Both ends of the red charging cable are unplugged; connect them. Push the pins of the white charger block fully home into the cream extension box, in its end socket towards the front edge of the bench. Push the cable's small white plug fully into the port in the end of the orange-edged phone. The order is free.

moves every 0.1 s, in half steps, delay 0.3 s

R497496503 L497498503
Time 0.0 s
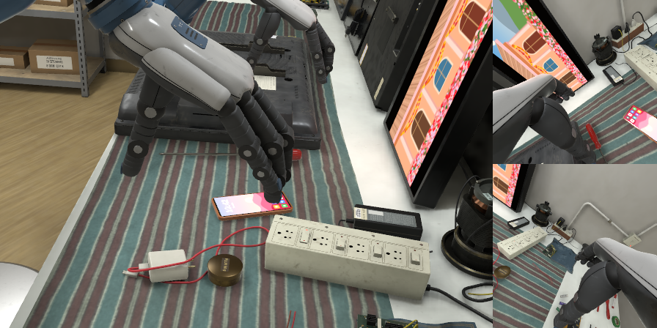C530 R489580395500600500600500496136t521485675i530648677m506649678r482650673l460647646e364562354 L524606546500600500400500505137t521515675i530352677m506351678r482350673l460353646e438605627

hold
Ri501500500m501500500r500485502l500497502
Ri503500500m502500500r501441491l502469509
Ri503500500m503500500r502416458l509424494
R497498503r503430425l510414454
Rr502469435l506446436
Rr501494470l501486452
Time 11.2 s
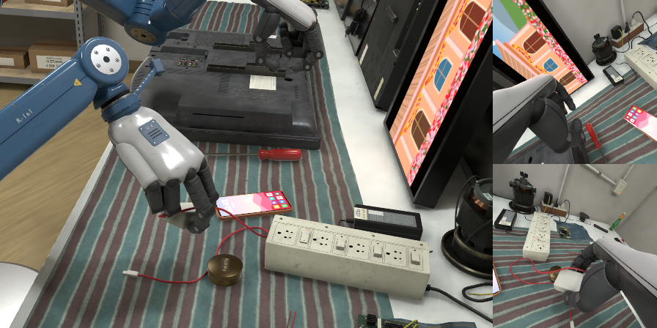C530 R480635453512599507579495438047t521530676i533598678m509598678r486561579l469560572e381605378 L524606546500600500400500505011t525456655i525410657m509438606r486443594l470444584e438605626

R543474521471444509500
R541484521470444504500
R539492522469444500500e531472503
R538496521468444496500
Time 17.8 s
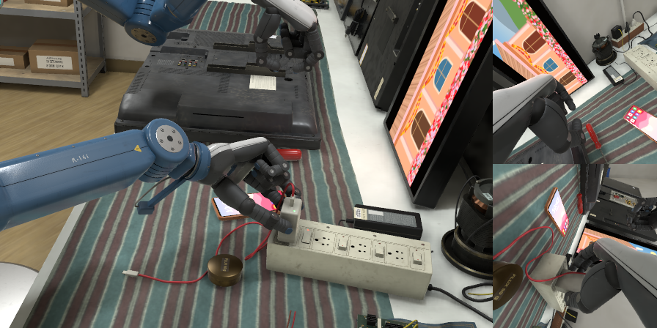C530 R524643465581553475529502596046t517530676i534597678m508598678r486561579l469560572e392587373 L524606546500600500400500505011t525456655i525410657m509438606r486443594l470444584e438605626

Rt500502500i500499500m500499500
Rt500499500i500501500m500501500
hold
Rt501500500m500501500
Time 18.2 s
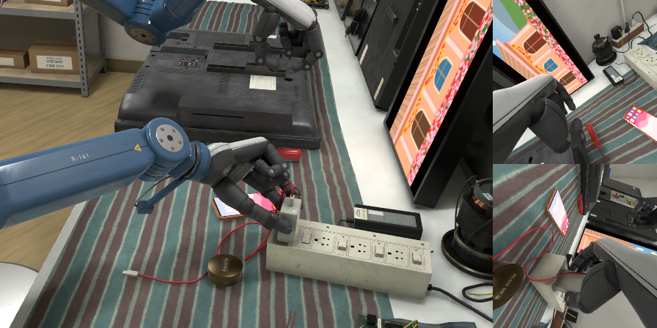C530 R523643464580554475529502596047t517530676i534597678m508598678r486561579l469560572e392587373 L524606546500600500400500505011t525456655i525410657m509438606r486443594l470444584e438605626

Rt501500500i500501500
R498496501t501496500i500504500m500504500
Rt503493499i500511499m500510499r500498506l501498505
Rt503491500i500513499m500512499r500498505l500498504
Rt503491500i500512500m500512500r500497509l501497508
Rt502493500i500508500m500508500r499500506l500500505
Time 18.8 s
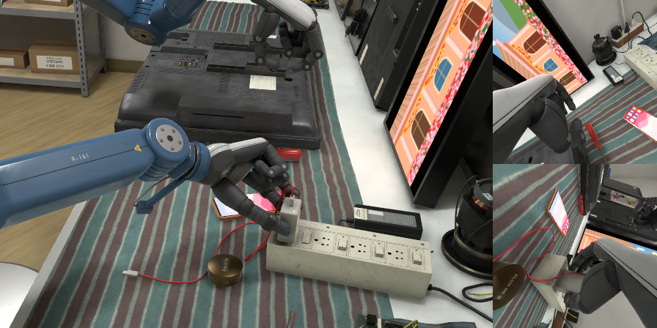C530 R523644464580554475528502596052t517527676i534600679m508601678r486561579l469560572e392586373 L524606546500600500400500505011t525456655i525410657m509438606r486443594l470444584e438605626

Rt501496500r499500505l500501504
Rt500499500r500500503l500500502
Rr500500503l500499502
Rt500501500r500499502
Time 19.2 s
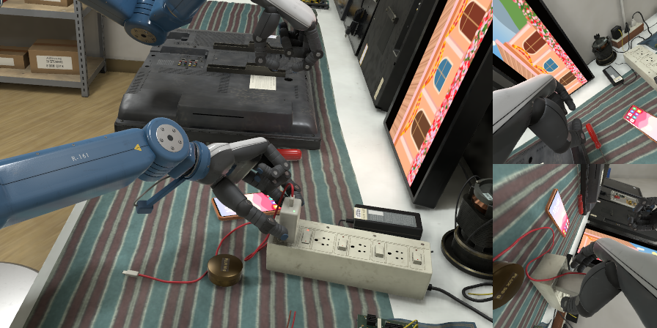C530 R523644464580554475528502596078t521516676i534615678m508615678r486558588l469557580e392586373 L524606546500600500400500505011t525456655i525410657m509438606r486443594l470444584e438605626

Rr500499502l501499502
hold
Rr500499501
R497494503
R493488504l501500501
R487480506
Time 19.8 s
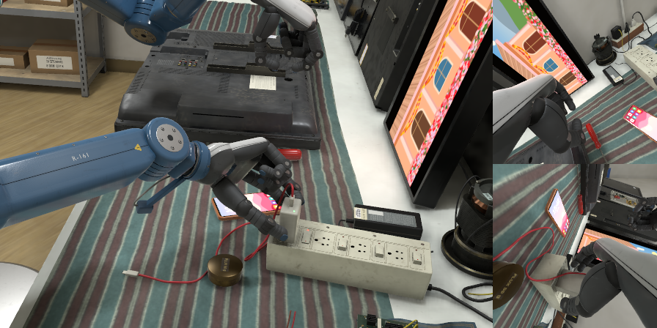C530 R523643464580554475528502596080t521515676i534617678m509617678r486557593l469556584e393586373 L524606546500600500400500505011t525456655i525410657m509438606r486443594l470444584e438605626

R479468507
R474458509
R469450510
R469448513
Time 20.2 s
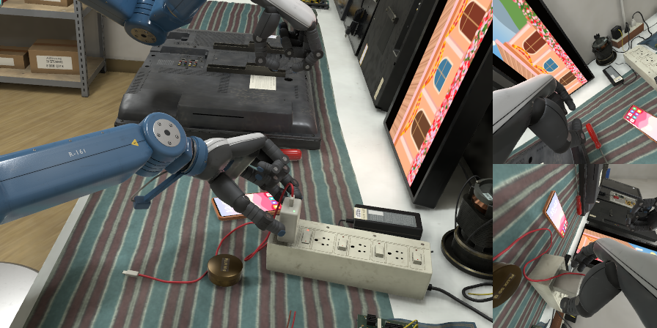C530 R522641465580554475528502596080t521515676i534617678m509617678r486557594l470556585e392585372 L524606546500600500400500505011t525456655i525410657m509438606r486443594l470444584e438605626

R469448513
R475460508
R487480506
hold
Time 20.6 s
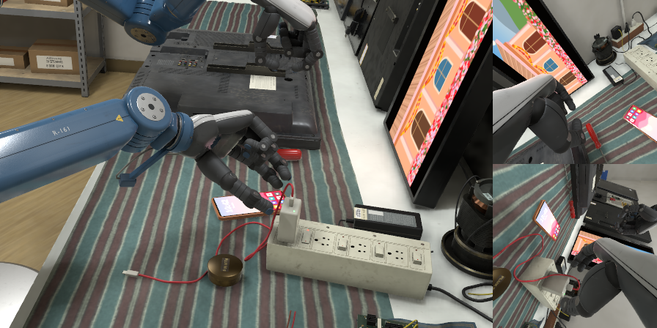C530 R515630467580554475528502596080t521515676i534617678m509617678r486557594l470556585e390581369 L524606546500600500400500505011t525456655i525410657m509438606r486443594l470444584e438605626

R500498503
hold
hold
hold
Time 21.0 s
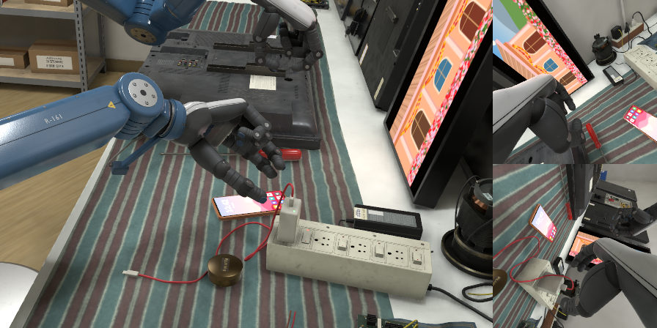C530 R513627468580554475528502596080t521515676i534617678m508617678r486557594l470556585e389579368 L524606546500600500400500505011t525456655i525410657m509438606r486443594l470444584e438605626

R497496503
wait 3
Ri499501501
Rt500494502i497509502m499485494
Rt500483502i493519502m498463476
Rt500474500i491521500m499452450
R497498503t501478497i492517497m502463438
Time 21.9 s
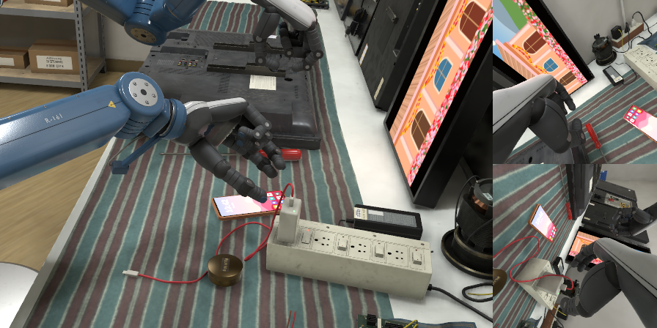C530 R513627468580554475528502596081t521515676i534618678m508616677r486557594l470556585e389579368 L524606546500600500400500505011t525456655i525410657m509438606r486443594l470444584e438605626

Rt500486497i494512496
hold
Rm500500495
hold
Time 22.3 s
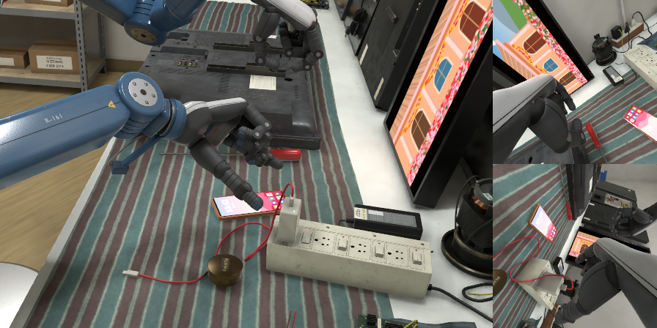C530 R513627468580554475528502596093t521489676i524643678m508563616r486557594l470556585e389579368 L524606546500600500400500505011t525456655i525410657m509438606r486443594l470444584e438605626

Rt501500500
hold
R497494503t500508502i500491502 L496500498500502500500
R492484499t500511502i500487502 L486506486498510501500
R485472494t500513501i500486501 L476514471497520500500
R478460489501502502500t500512500i500489500 L464518457497528500500
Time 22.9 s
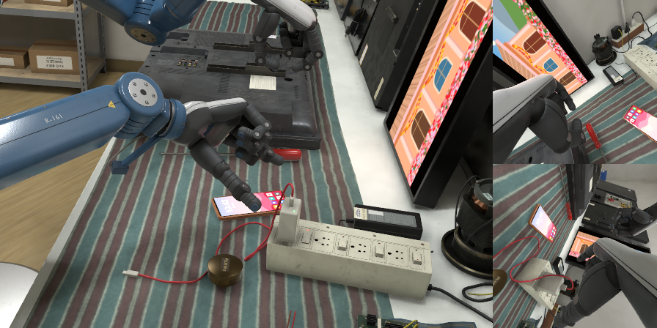C530 R513627468580554475528502596099t521485675i521648676m509562606r486557594l470556585e389579368 L524606546500600500400500505011t525456655i525410657m509438606r486443594l470444584e438605626

R480454483502508506500t500510500i500495500 L457524445496534501500
R487458472507518515500t500504500i500495500 L449530433494542502500
R495466463512526521500t500505500i500495500 L445536424494548502500
R501476457514528523500t500501500i500498500 L441536419493550504500
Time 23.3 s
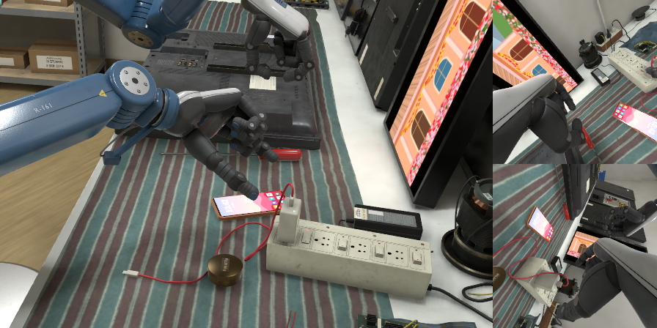C530 R510621466580555475529502596074t522501677i521631678m509562606r486557594l470556585e387576366 L519610539500600499402500521011t525456655i525410657m509438606r486443594l470444584e436607626

R504482458513528525500t500510500i500491501m500500497r500500498l500500498e517478502 L440536418493550504500
R505484459513530525500t500501500i500499500m500500499r500500501l500499500e520478502 L441538419493548504500
R504486458514530523500t500502500i500496500r500501500 L441536419494546505500
R503488456515530521500t500497500i500503500m500500502r500500501l500500501 L440536418494546505500
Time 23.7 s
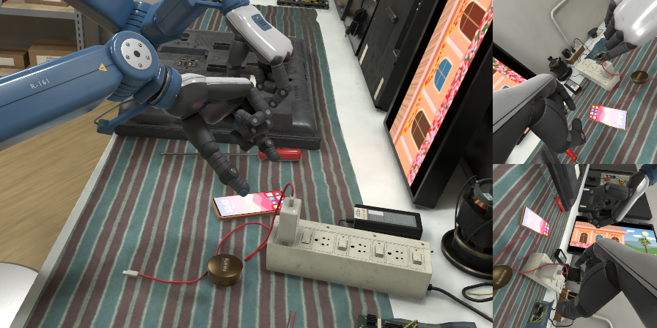C530 R508615457565568467546499589067t522506677i522626678m509562606r486557594l470556585e387571364 L507618521497600496416499554011t525456655i525410657m509438606r486443594l470444584e434612624

R502488452517530520500i500502500m500500501 L441536416494546505500
R499488449517530520500 L441538419494544505500
R498490447518528519500 L440536418494542505500
R497492446520528517500 L440536418495540504500
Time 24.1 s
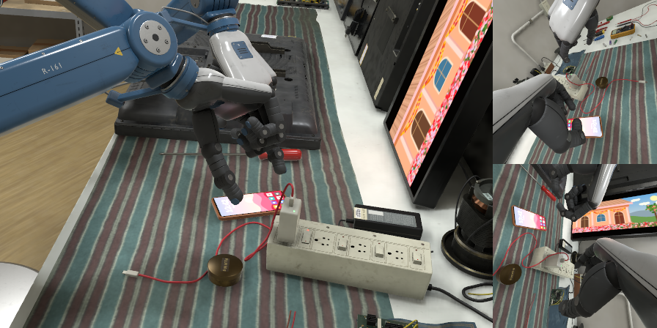C530 R508614447544582464564499576063t522508677i521624678m509562605r486557594l470555585e389567364 L494626503493600496440499580011t525456655i525410657m509438606r486443594l470444584e433615617

R494494443521528516500 L441536416495538504500
R491494442521528516500 L441536416497536505500
R490494438523530515500 L440536418497536505500
R490498435523530512500 L440536418497534503500
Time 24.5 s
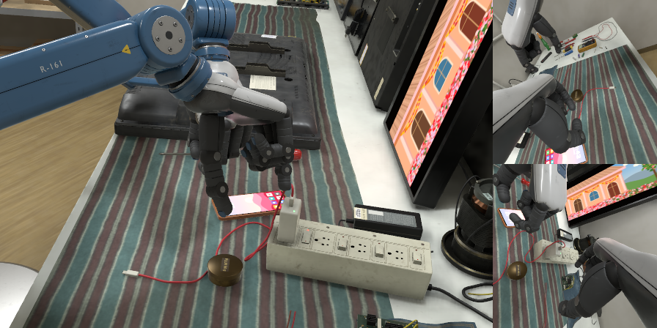C530 R507613435524592470579499561064t522508677i521625678m509562606r486557594l469555585e387564362 L481634485489599497467499595011t525456655i525410657m509438606r486443594l470444584e433617607

R489500431523528512500 L441536416497532503500
R487502428525528511500 L441538416498530504500
R487502425523528509500 L445544424497530503500e507482437
R486502426521526506500 L452552436497524503500e526464463
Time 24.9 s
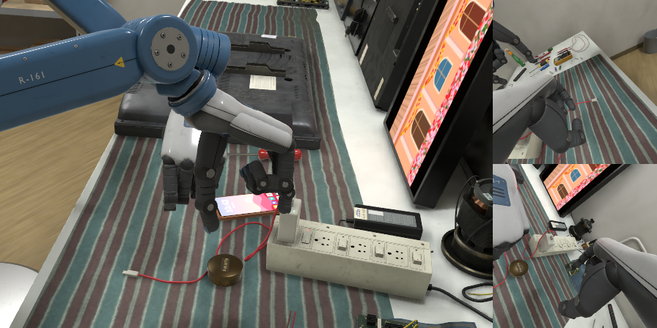C530 R505613421509598483591499542064t522508677i521625678m509562606r486557594l469555585e380561359 L469643467485599500493499600011t525456655i525410657m509438606r486443594l470444584e433618592

R486504436519524505500 L467558454497516503500e533456480
R488506448517520504500 L483560480497508500500e519474492
R490506459513514503500 L495554497e499500498
R492510478507508502500 L498542504
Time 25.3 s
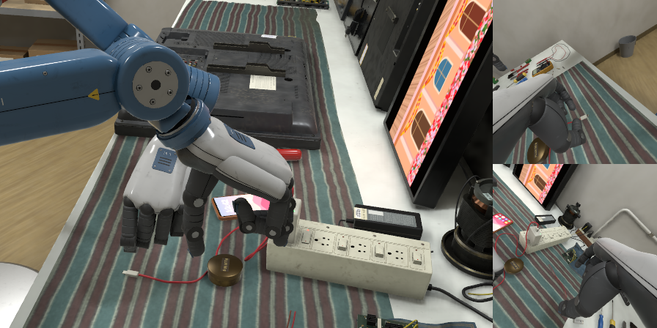C530 R502615406500600500597500523065t521508677i521625678m509562606r486557594l469555585e371557355 L458654451483598504514499599011t525456655i525410657m509438606r486443594l470444584e436614580

R496510493 L500526503
R498506501 L500510503
hold
hold
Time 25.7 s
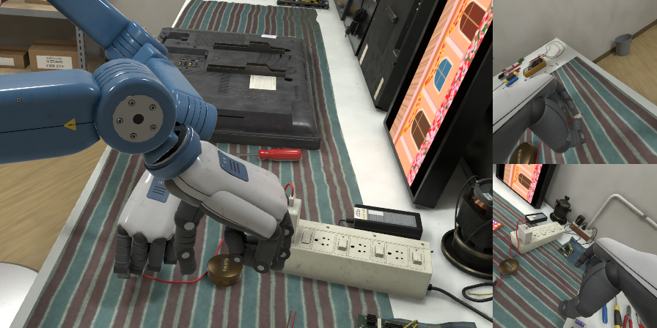C530 R500617399498600509599500514065t522508677i521625678m509562606r486557594l469555585e366555354 L457665449483598504517499599011t525456655i525410657m509438606r486443594l470444584e437611579

hold
hold
R498498501
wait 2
R497496503
hold
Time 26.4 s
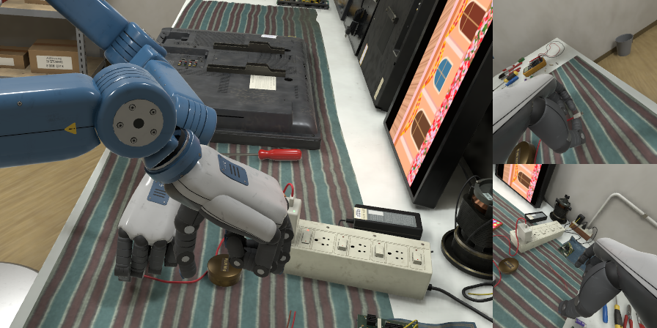C530 R500618399498600508599500514065t522508677i521625678m509562606r486557594l469555585e366556354 L457666449483599503516500599011t525456655i525410657m509438606r486443594l470444584e437612579

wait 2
L500502503
L501506502498500501500
L500508500e505494491
L500508500e512486493
L501508502e512484495
L500508503500500500500e508488494
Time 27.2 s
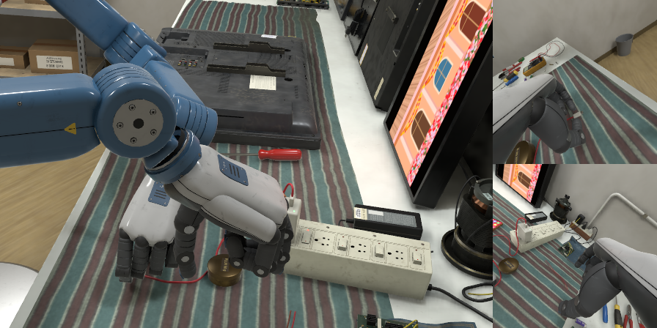C530 R500618399498600508599500514065t522508677i521625678m509562606r486557594l469555585e366556354 L457667449483598503516500599011t525456655i525410657m509438606r486443594l470444584e436613579

L498508504e504494492
L497508503
L498508501
L498496501
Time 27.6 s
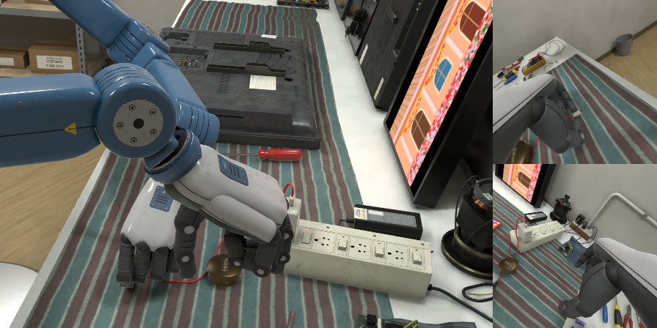C530 R500618399498600508599500514065t522508677i521625678m509562606r486557594l469555585e366556354 L457669449482598503516500599011t525456655i525410657m509438606r486443594l470444584e439610580

hold
Li499500500
hold
L498498504
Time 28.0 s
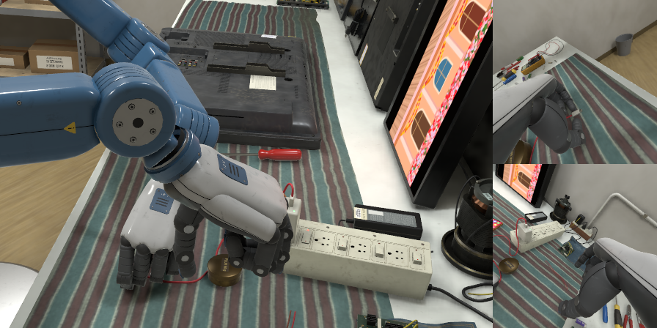C530 R500618399498600508599500514065t522508677i521625678m509562606r486557594l469555585e366556354 L457670449483598503516500599011t525457655i525411657m509438606r486443594l470444584e439610580

hold
Lt500498500i500502500
L501498502t500495500i501505500
L503498500
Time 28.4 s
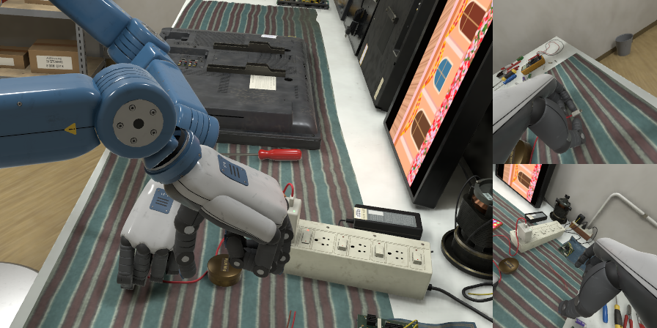C530 R500618399498600508599500514065t522508677i521625678m509562606r486557594l469555585e366556354 L457670449483598503516500599011t525456655i525410657m509438606r486443594l470444584e439610580

Lt500496500i501505500
L498500501i500505500
Lt500498500i500505500
Lt499497500i500505500
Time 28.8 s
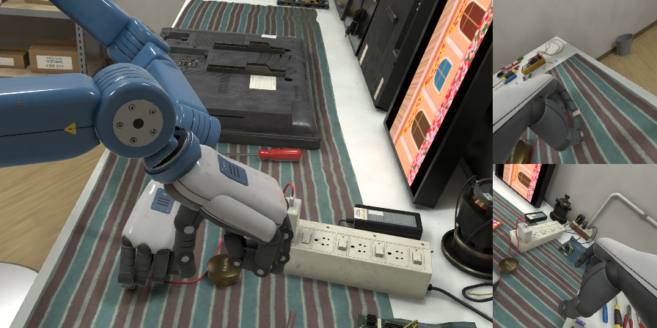C530 R500618399498600508599500514065t522508677i521625678m509562606r486557594l469555585e366556354 L458670449482598503516500599005t525452655i526414657m509438606r486443594l470444584e439610580

Lt500496500i501505500
Li501505500
Lt500496500i501506500
Lt500499499i500502499
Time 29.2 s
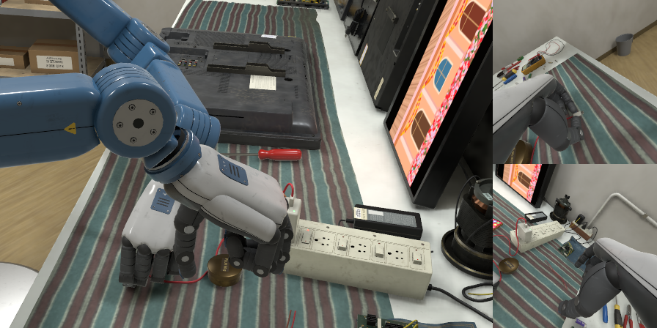C530 R500618399498600508599500514065t522508677i521625678m509562606r486557594l469555585e366556354 L458670449483598503516500599000t524450655i526419657m509438605r486443594l470444584e439610579

Lt500495497i500505497m500500497r500500498l500500498
Lm500500495r500500496l500500496
L497498503r500500496
R496496508500502500500 L498492504t500494498i501505498m500500495r499500496l501499497
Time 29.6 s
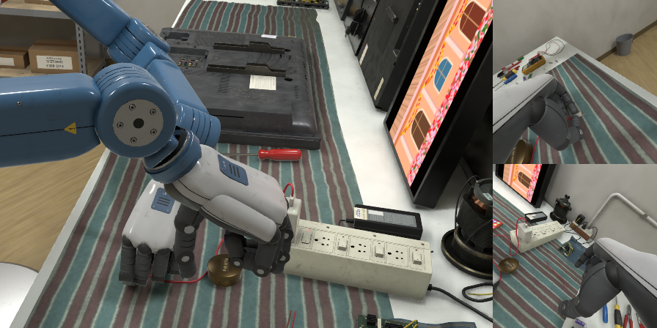C530 R500618399498600508599500514065t522508677i521625678m509562606r486557594l469555585e366556354 L458670449483598503516500599000t525449655i526421657m509438605r486443594l470444584e439610579

R493498516502506499500 L500482503t500495498m500500496r499499496l501499497
R489498527503512500500 L498468501m500500496
R485500536503516500500 L500458503
R483500548504520499500 L510450515500498500500t501494498i501507497m500499497r500499497l500499498
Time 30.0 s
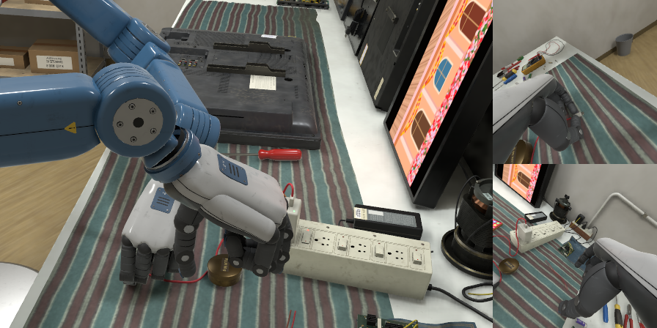C530 R500618400499600509599500513065t522508677i521625678m509562606r486557594l469555585e366556354 L458669449483598503516500599000t524448655i526421657m509438599r486443588l470444580e439610580

R479502559506524498500 L524448529500494500500t501493497i501507496m500499497r500499497l500499497
R476504572507530499500 L543452545500492500500t501492497i501508496m500499496r500499497
R474506581508534501500 L557458559500490500500i502508495m500500497r500499497l500499498
R475510589507534499500 L567464569502488499500t501491496m500500497r500499497l500499498
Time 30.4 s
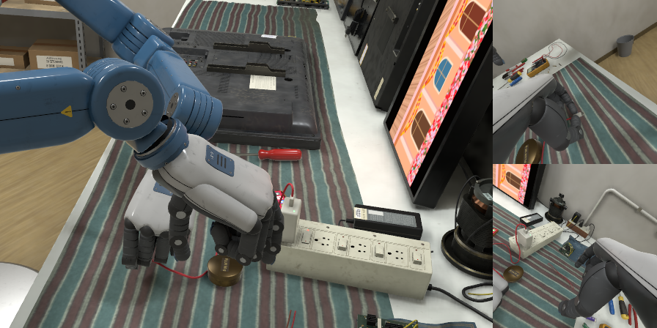C530 R497619408500599512600500499065t522508677i521625678m509562606r486557594l469555585e365556354 L460660451483599502515500599000t524448655i526422658m509437595r486442585l469442577e441607581

R477512592509536498500 L571468573502486499500
R478516593509536498500 L573472572502486499500m500499498r500498498l500499498e514476548
R480518595506536498500 L577476571502486499500e513476544
R483520595506534498500e570560538 L582478567502486499500e511478535
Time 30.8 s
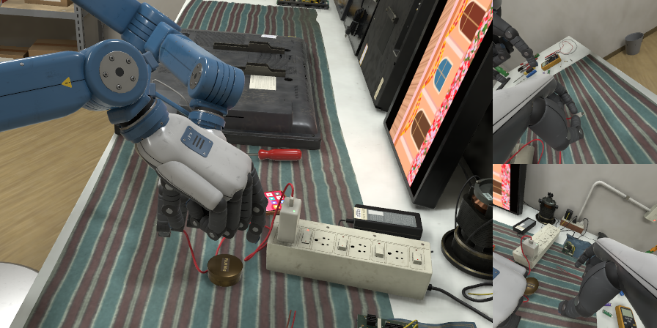C530 R492621425506598518597499474065t522508677i521625678m509562606r486557594l469555585e367559355 L473652464484599501507500600000t524448655i526422658m509437591r486441581l469441574e444604592

R485524595506534498500 L582482565500484497500e510480528
R487524594506534498500 L587486561500484497500e509478521
R488526595506534498500 L588492557500486497500
R493530594506532498500 L592494554500486497500
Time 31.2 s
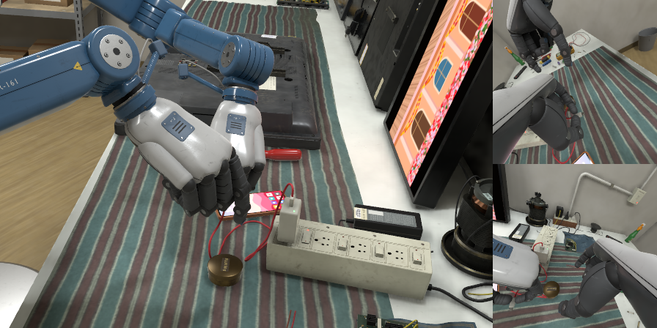C530 R489625445515597521586499448065t521508677i521625678m509562606r486557594l469555585e378570360 L490647478485599499496500600000t524448655i527421658m509436590r486439580l468440572e447599603

R497532596503532497500 L592498551502486496500
R501534595503532497500e583580600 L592502548502486496500
R505536594502530496500e577572605 L592506548500486497500
R510538590502530496500e567568609 L592512548502486496500
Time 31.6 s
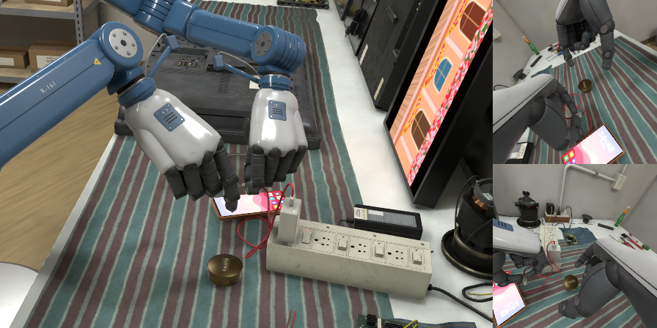C530 R488630464524595522570500428065t521508677i521625678m509562606r486557594l469555585e393586374 L510646490486599498485500599000t524448655i527421658m509436590r486439580l468440572e448595607

R510538588502528496500e557562609 L587514545501488494500
R509534573502524496500e543550592 L567518538501490494500
R507528559500518497500e534530573 L552520532501492494500
R507524552500516497500e548490551 L544520528501492494500
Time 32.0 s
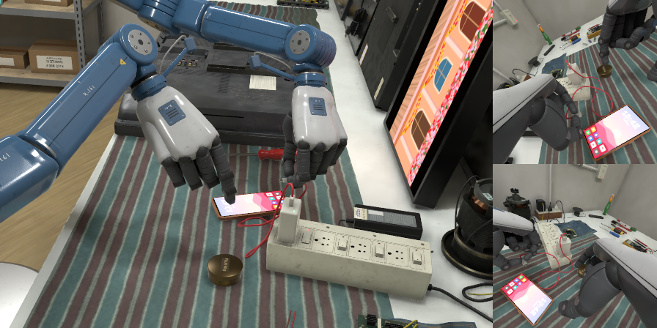C530 R490638484532593519551500414065t521508677i521625678m509562606r486557594l469555585e408602395 L531648501487599497475499597000t524448655i527421658m509436590r486439580l468440572e451591604

R507530549502516496500e563460539 L525528534502492496500
R508540548502516496500e562460540 L498542541502492496500
R506546539502514499500e539484541 L478548542
R503544526500508500500e516504531 L468540534500496497500
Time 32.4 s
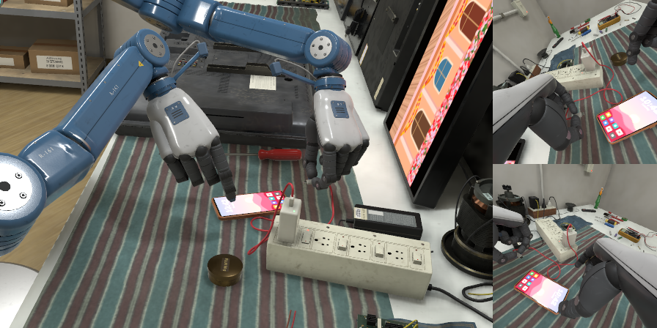C530 R492645496537592515538500407065t521508677i521625678m509562606r486557594l469555585e417608411 L543653508488599496469500595000t524448655i527421658m509436590r486439580l468440572e452588600

R499538511500504500500e500512518 L470532520
R497528505 L479526509
R497516503 L490516503
hold
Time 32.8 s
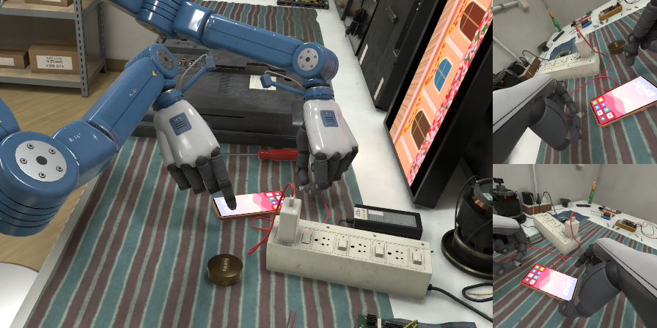C530 R494655503540591512529499404065t521508677i521625678m509562606r486557594l469555585e426604419 L539663516490599497465500594000t524448655i527421658m509436590r486439580l468440572e449594609

hold
hold
hold
hold
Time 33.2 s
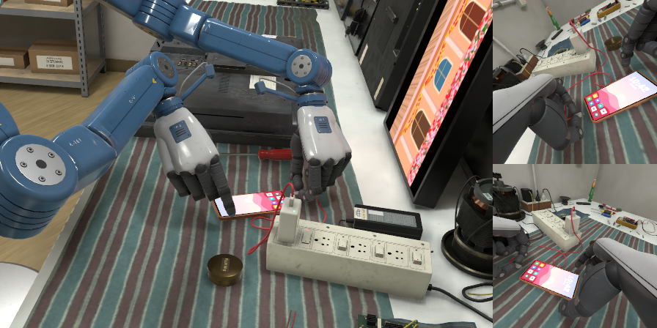C530 R494658503540591512529500404065t521508677i521625678m509562606r486557594l469555585e425606420 L537666516490599497465500594000t524448655i527421658m509436590r486439580l468440572e447597611

R499498498500502500500 L496498498
hold
R500498500500500500500
hold
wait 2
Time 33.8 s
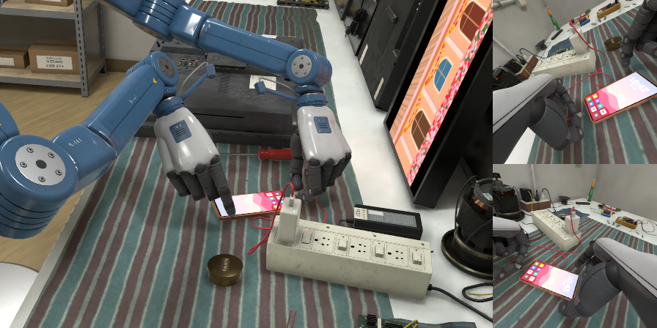C530 R494658503540591512528500404065t521508677i521625678m509562606r486557594l469555585e425606420 L537666516490599497465500594000t524448655i527421658m509436590r486439580l468440572e447597611

R497500500
R497506500
R499508498
R500508500
R500508500
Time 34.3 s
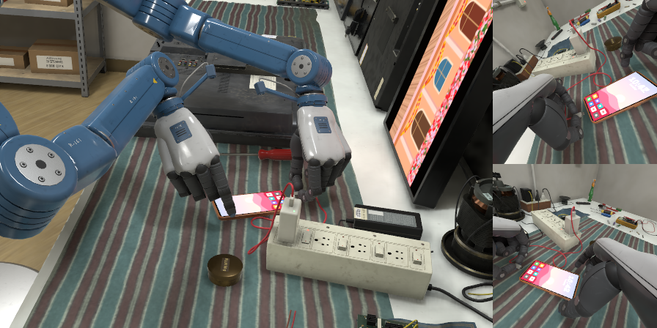C530 R494659503540591512528500404065t521508677i521625678m509562606r486557594l469555585e425606420 L537666516490599497465500594000t524448655i527421658m509436590r486439580l468440572e447597611

R497510500
R497510500
R497510500
R498508501
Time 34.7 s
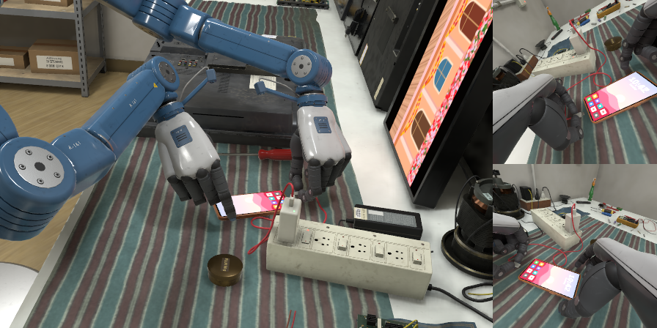C530 R495661503540591512529500404065t521508677i521625678m509562606r486557594l469555585e424607420 L537666516490599497465500594000t524448655i527421658m509436590r486439580l468440572e447597611

R498508501
R497510500
R497510500
R498498501
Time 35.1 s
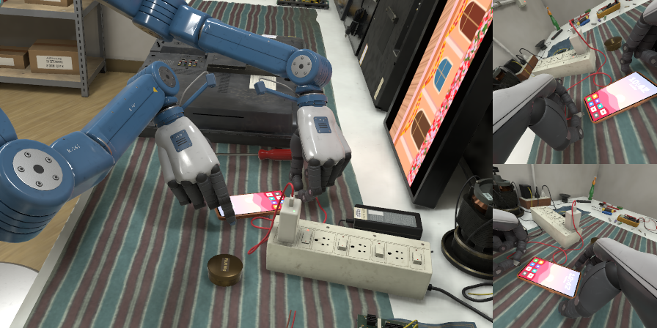C530 R495663503540591512529500404065t521508677i521625678m509562606r486557594l469555585e424608420 L537666516490599497465500594000t524448655i527421658m509436590r486439580l468440572e447597611

hold
Rt499500500
hold
hold
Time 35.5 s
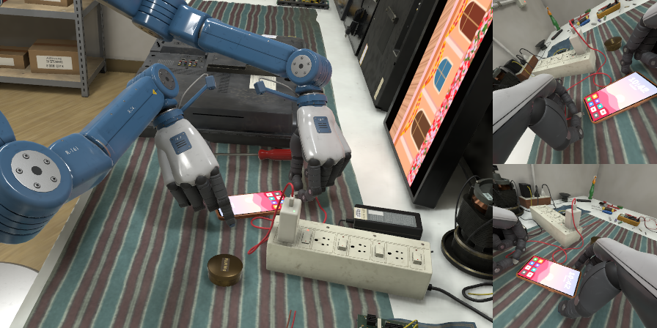C530 R494664503540591512529500404065t522507677i522625678m509562606r486557594l469555585e423608420 L537666516490599497465500594000t524448655i527421658m509436590r486439580l468440572e447597611

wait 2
Rt500503500i500496500
Rt500504500i500495500
Ri500495500
Rt500504500i500495500
R499500498t499504500i499495500
